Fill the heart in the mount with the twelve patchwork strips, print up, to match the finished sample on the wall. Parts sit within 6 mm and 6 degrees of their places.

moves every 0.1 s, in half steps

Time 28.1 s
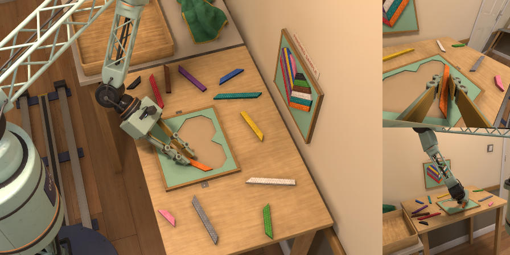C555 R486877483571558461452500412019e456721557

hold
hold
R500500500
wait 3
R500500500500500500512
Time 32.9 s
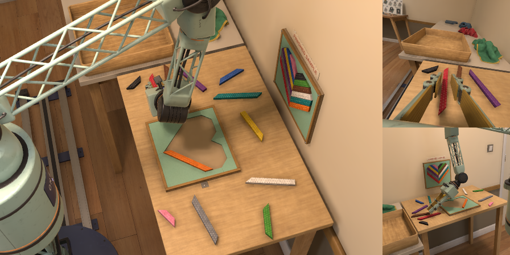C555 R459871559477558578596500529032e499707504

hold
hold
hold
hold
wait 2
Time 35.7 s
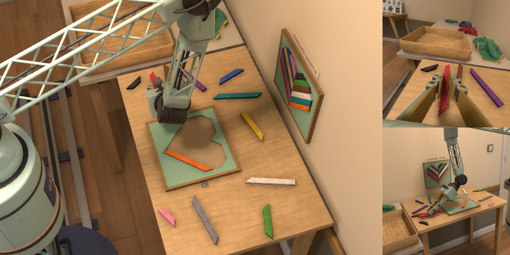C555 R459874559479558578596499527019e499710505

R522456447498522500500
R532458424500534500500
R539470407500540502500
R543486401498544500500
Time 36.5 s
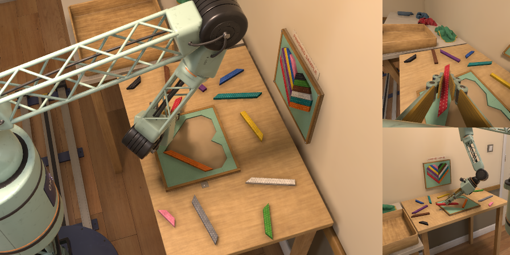C555 R474867520524562575595500469019e512712477

R532518424496536499500
R525514445496528499500
R515508466498518500500
R508504485498510498500
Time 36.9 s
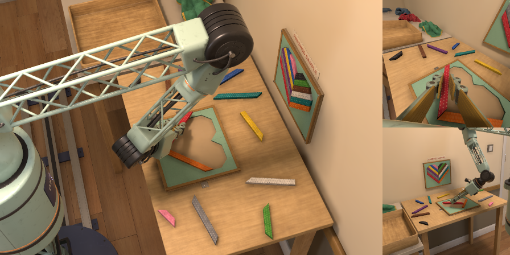C555 R479869509536563569588500453019e515720469

R503502496
hold
hold
hold
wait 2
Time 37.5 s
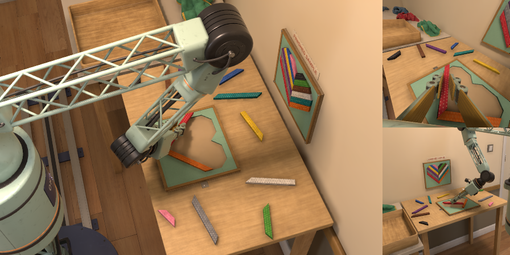C555 R479869509538563568588499452019e515721471

hold
R500510500
R500520500
R502524500502502500500
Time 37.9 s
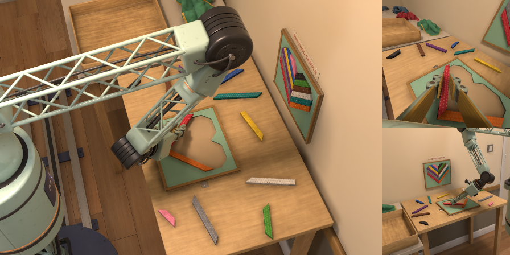C555 R479872509538563568588499452019e515724471

R500520498
R498514498
R498510500
R498506502
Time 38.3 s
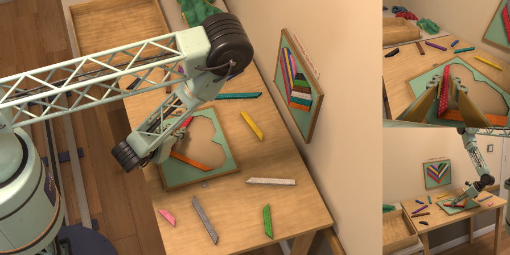C555 R479875509538562568587500452019e516729470

R499504504
R498508502505500497500
R496512499511500494500
R496510497511500494500
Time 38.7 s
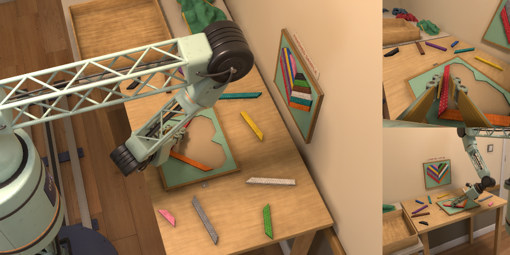C555 R478877509540559570587499451020e517734469

R496506499507498497500
hold
hold
R498500502
hold
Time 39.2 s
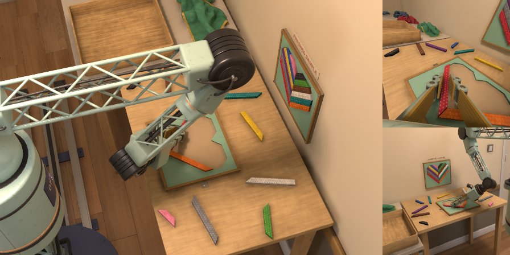C555 R478877509540557572588499452019e518738467

R500500500500500500500
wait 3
R500500500500500500512
hold
hold
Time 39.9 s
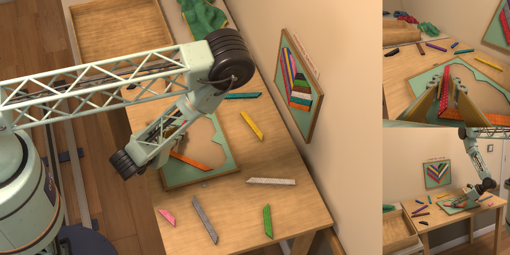C555 R478877509540557572588499452023e518738467

hold
hold
R498492502
R497484504502500502500
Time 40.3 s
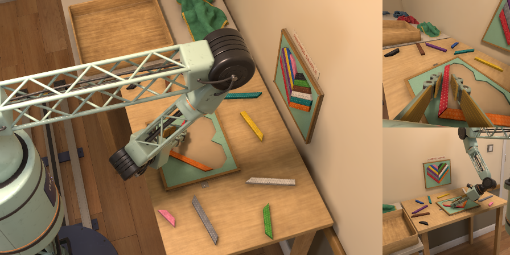C555 R478877509540557572588499452032e517738467

R505474509502504502500
R516466517500510500500
R530466531500518500500
R540472543500526500500
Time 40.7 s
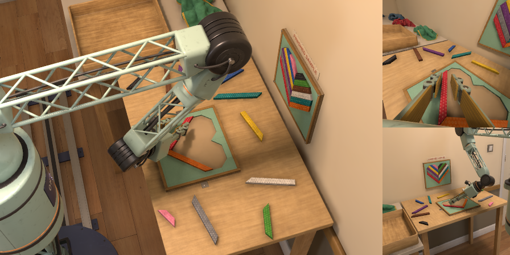C555 R481870513544557569584501446032e514730477

R547480550500532498500
R547486552501534496500
R545490549499536496500
R547492550499536496500
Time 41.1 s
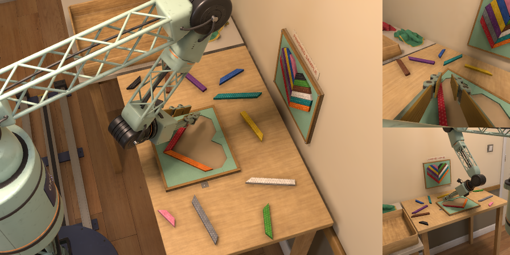C555 R492867523558556559571502429032e501722505

R548496554499538496500
R550500554497542495500
R552502559497544495500
R557506563496548497500
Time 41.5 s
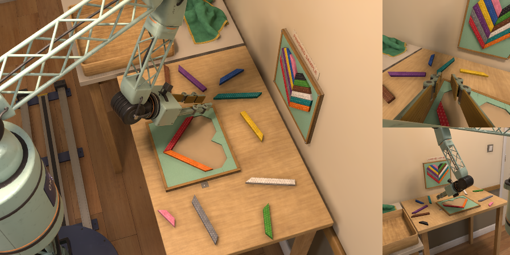C555 R503867535571555544551502414032e482714531

R564512571496552497500
R563514575494554497500
R560514570494552497500
R547512560496544499500
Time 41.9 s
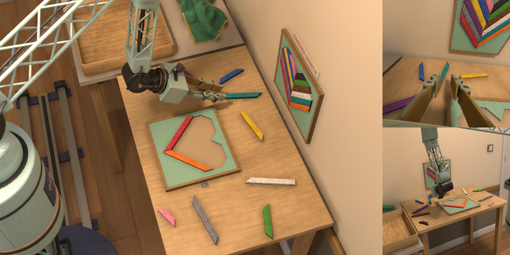C555 R518870549583553517519502402032e460709551

R533508546498532502500
R520504527498520502500
R510500514498510502500
hold
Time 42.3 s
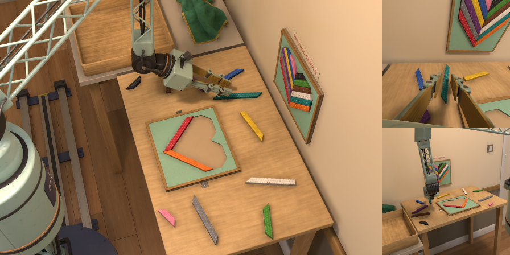C555 R523872556584553503503500400032e453708556

hold
R500502500500500500500
hold
hold
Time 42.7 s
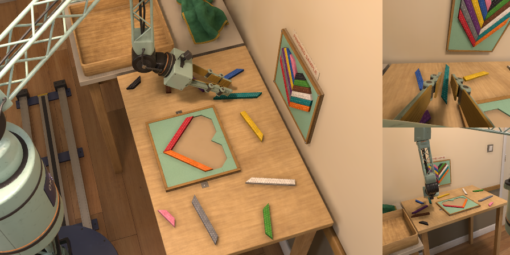C555 R523872556584554502503500400032e453708556

hold
hold
R504510501
R508520499
R510528500500502498500
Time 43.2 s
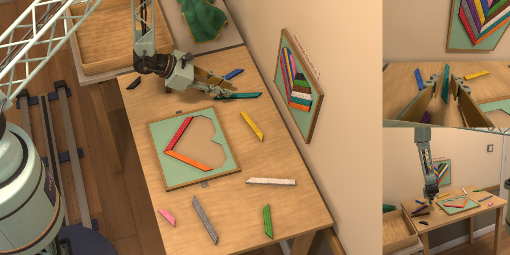C555 R524875556584553502502500400032e454710556

R510528498
R506524499
R504514499500500500500
R500508500
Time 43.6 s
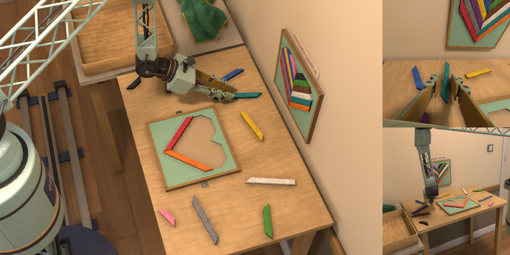C555 R525879556585553501501500400032e455716556

hold
hold
hold
R500500500500500500468
hold
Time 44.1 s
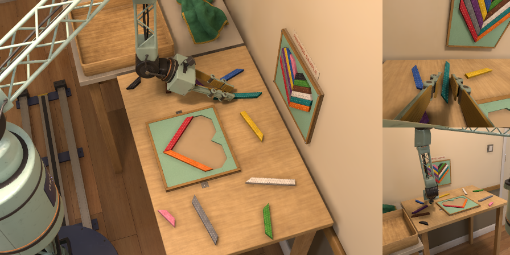C555 R525879556585553501501500400032e455716556

hold
hold
hold
hold
hold
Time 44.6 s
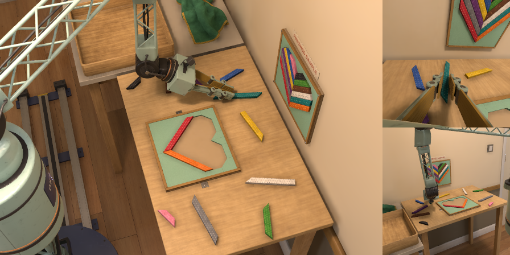C555 R525879556585553501501500400019e455716556

R500490500
R498478498
R494466489500502500500
R488458476500506500500
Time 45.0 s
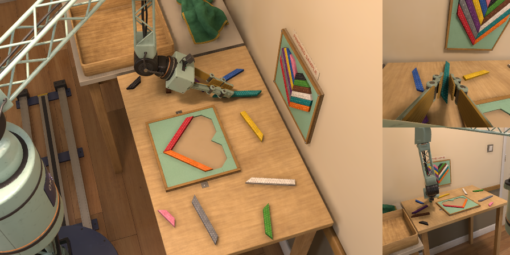C555 R524874554585553501501500400019e455712556

R473458451500512502500
R460462429500518502500
R454474416498520502500
R451484410496524501500
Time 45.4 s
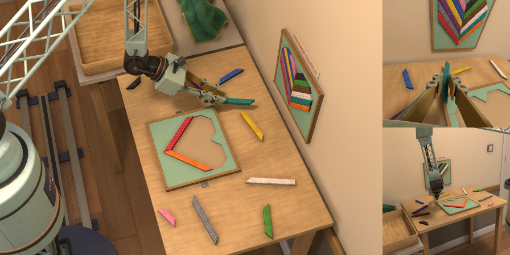C555 R515867538583555493490501400019e453703555

R450490407498526502500
R448494407498526502500
R448500407496524501500
R448504407496524501500
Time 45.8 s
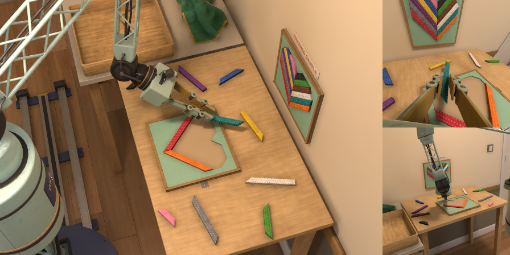C555 R504865519580556480475501403019e451702556

R448508407497524504500
R448510407497524504500
R449512409497524504500
R452514418497524504500
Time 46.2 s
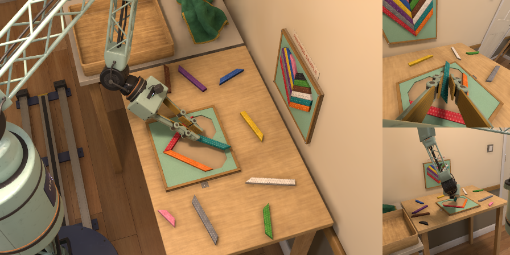C555 R492867499575558468460501408019e451706557

R460512431498520502500
R469510449498514502500
R483506469500510502500
R492502485
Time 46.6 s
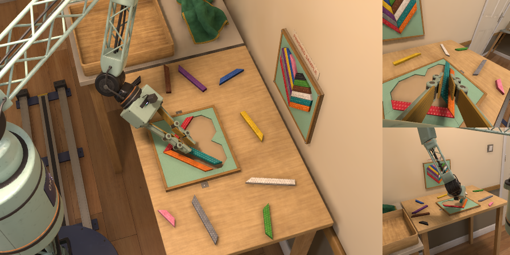C555 R487869490571559462453501412019e452709557

hold
hold
hold
hold
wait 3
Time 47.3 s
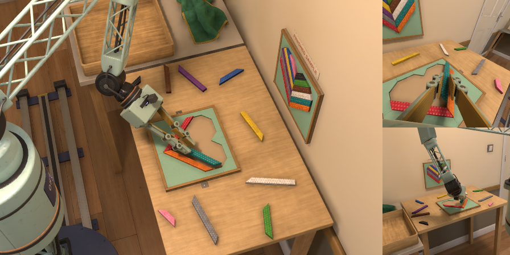C555 R487869489571559461452500412019e452709557

R498508502
R495518503498500500500
R497522504
R498520500
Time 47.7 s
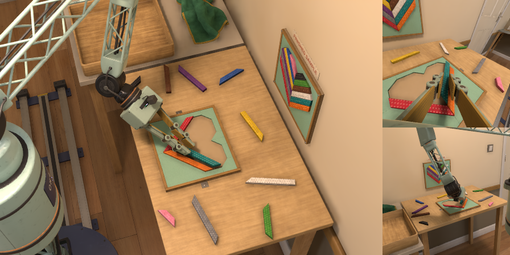C555 R486872490571558461452499412019e451713559

R498516498
R500510498
R503506496
R503504494
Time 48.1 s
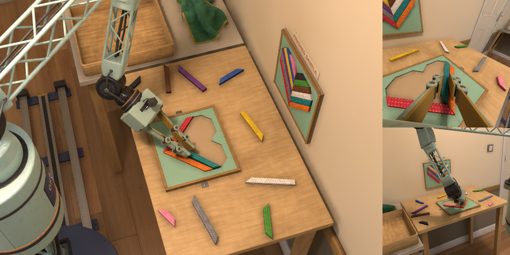C555 R486874489571558461452499412019e452716559

R501504496500500498500
R498506498499500496500
R498506498497500495500
hold
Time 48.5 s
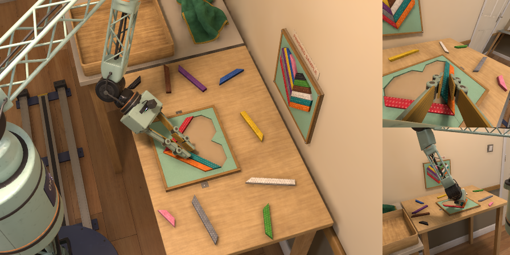C555 R486876489572557461452500412019e451719560

hold
R500500498
hold
hold
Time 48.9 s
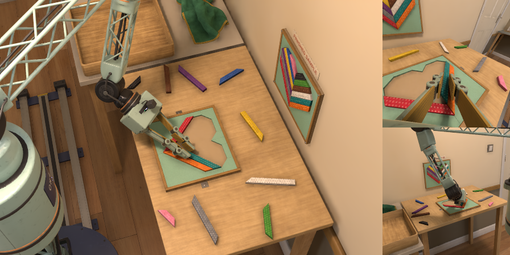C555 R486876489573556461452500412019e451719560

R500500500500500500500
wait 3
R500500500500500500512
hold
hold
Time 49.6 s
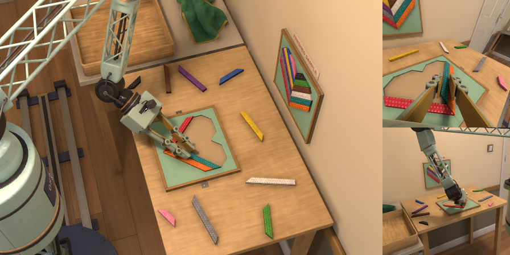C555 R486876489573556461452500412027e451719560

hold
R500496500
R500488498
R505480495
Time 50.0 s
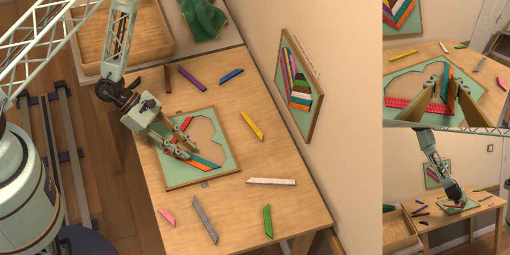C555 R486874489573556461452500412032e451718560

R515470492500498500500
R533464485498494500500
R559466475498490500500
R580474466500484498500
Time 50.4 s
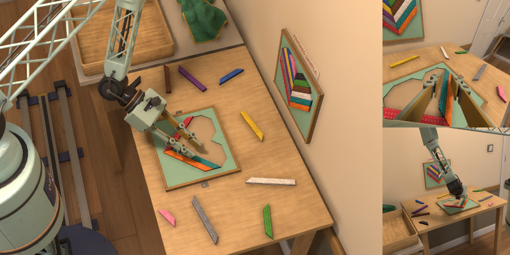C555 R493867486574556463456499410032e459711552

R591484459500482498500
R594492458501480496500
R595500458501480496500
R594506458501478496500
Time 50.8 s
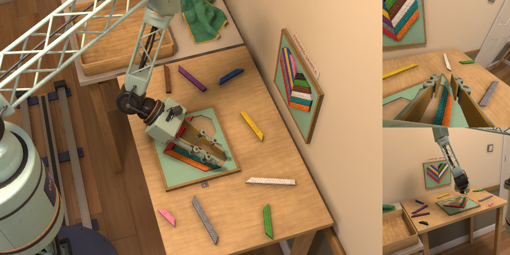C555 R513865476578556472468499405032e482709529

R593510460501478496500
R593514460503478496500
R593520460503478496500
R589520461503478496500
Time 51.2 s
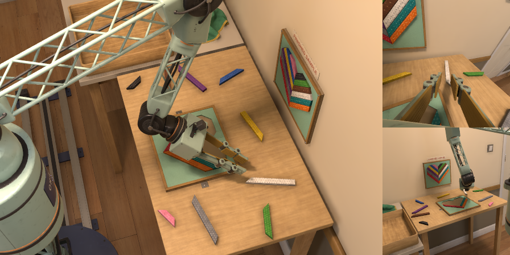C555 R534868468582555483481498402032e501711501

R572518467503482496500
R552512476503484496500
R530508486
R515506494502494500500
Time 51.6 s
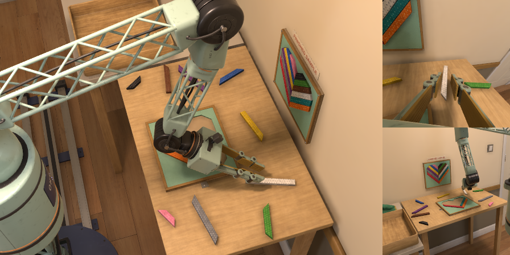C555 R546871462584554491490499401032e510714483

R504502499502496500500
hold
hold
hold
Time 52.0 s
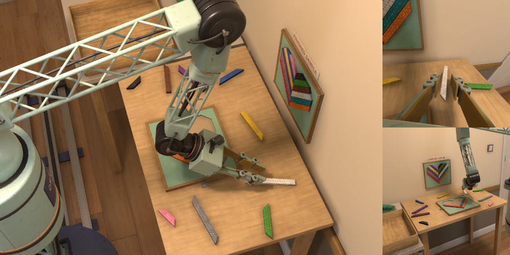C555 R546871461584554492491500400032e511714480

hold
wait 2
R504500501
R506500501
R512502502
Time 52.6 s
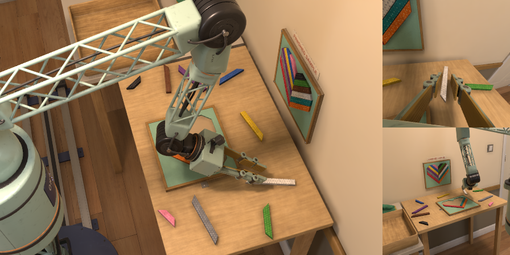C555 R547871462584554493491500400032e511714480

R518502503
R522502501500498500500
R518500501
R512500502
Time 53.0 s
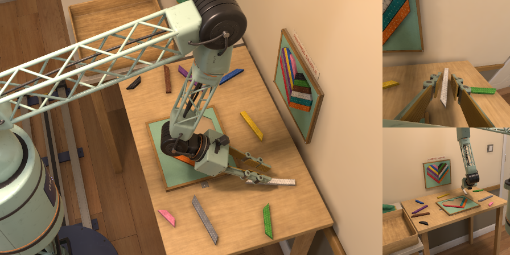C555 R551872462584553493492500400032e511713478

hold
R502502500
hold
hold
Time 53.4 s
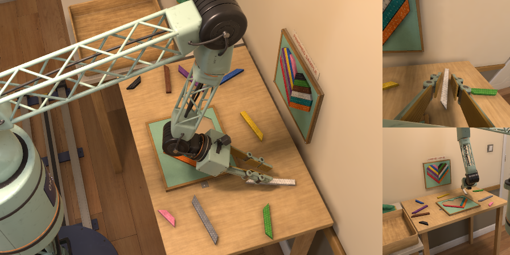C555 R552872462584554493492500400032e511713478

hold
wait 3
R498500500
hold
R498510498
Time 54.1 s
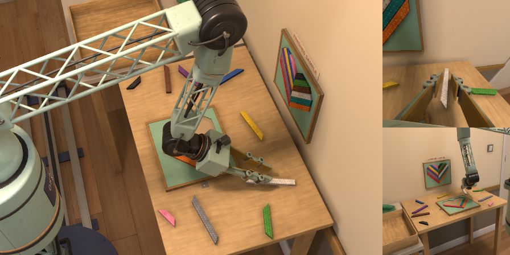C555 R552872462584554493492500400032e511713478

R498520498
R498528500502500498500
R498530500
R498526500
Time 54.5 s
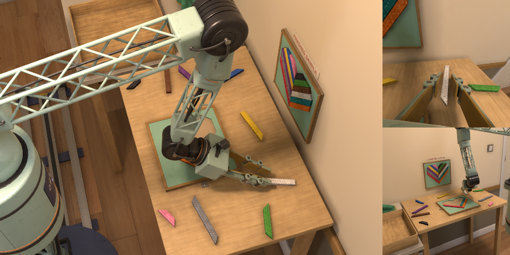C555 R551877462584553494492501400032e513719478

R500518500
R498510500
hold
hold
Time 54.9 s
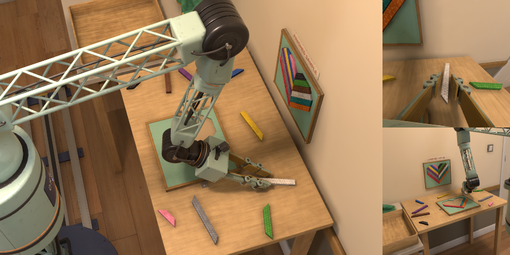C555 R551880462585553494492501400032e513722478

hold
R500500500500500500468
hold
hold
hold
